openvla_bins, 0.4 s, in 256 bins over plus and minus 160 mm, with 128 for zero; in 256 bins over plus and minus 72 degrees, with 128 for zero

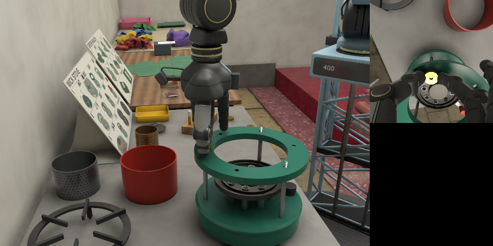R 44 39 767, 1 92 39, 19 -38 90, 20, tips 0 -23 175, 30 95 176, 0 20 178, -30 102 174. Base. Camera 540, -3 -92 -39

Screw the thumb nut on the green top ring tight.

128 128 127 129 168 144 36 128 119 131 128 128 128 128 142 134 128 128 128 128 128 128
